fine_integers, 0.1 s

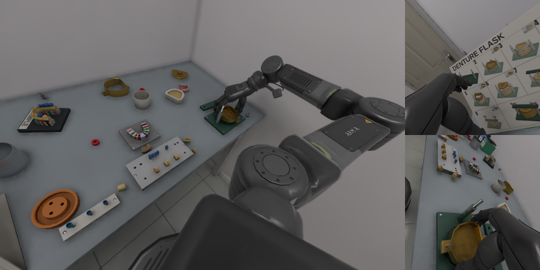R 235 -589 804, 1 0 -100, 77 64 1, 84, tips 16 -2 125, 24 97 125, 6 97 125, -10 43 56, -22 42 51. L 397 361 970, 34 0 -94, -94 0 -34, 96, tips 15 12 123, 21 -106 124, 4 -106 125, -13 -107 122, -28 -104 102. Base. Head -60 43. Camera 151 -73 1202, 19 -63 -75, -84 -50 21
23465,-58870,80408,13306,28351,22,8369,1573,-206,12481,2399,9654,12534,593,9671,12531,-994,4314,5576,-2180,4154,5058,39655,36141,97023,-20323,20265,-3580,9600,1504,1197,12309,2111,-10565,12424,397,-10618,12530,-1256,-10690,12154,-2814,-10437,10222,0,0,0,-10433,7492

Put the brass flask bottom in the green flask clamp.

23556,-58833,80022,13308,28353,22,6876,1802,4464,11974,2236,7169,12551,586,7302,12321,-1007,4338,5563,-2106,4070,5130,39654,36159,97019,-20335,20274,-3581,9600,1502,1195,12310,2112,-10563,12425,397,-10616,12531,-1257,-10692,12153,-2815,-10435,10223,-3,-5,1,-10429,7493
